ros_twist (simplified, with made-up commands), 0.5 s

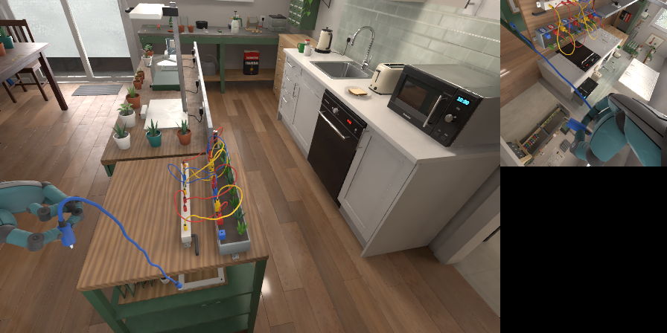R 548 43 1342, 82 -50 -28, 48 87 -15, 2, tips 15 28 90, 15 47 91, 5 38 52. Base. Camera 699 -175 1595, 21 75 -63, 97 -23 6

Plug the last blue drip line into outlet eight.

twist: {linear: {x: 0.002, y: -0.002, z: -0.001}, angular: {x: 0.00, y: 0.00, z: 0.00}}
gripper: {position: 0.000}
thumb: {thumb_x: 0.000, thumb_y: 0.000, thumb_z: 0.000}
index: {index_x: 0.000, index_y: 0.000, index_z: 0.000}
middle: {middle_x: 0.000, middle_y: 0.000, middle_z: 0.000}
cmd_vel: {linear: {x: -0.004, y: 0.043}, angular: {z: 0.000}}
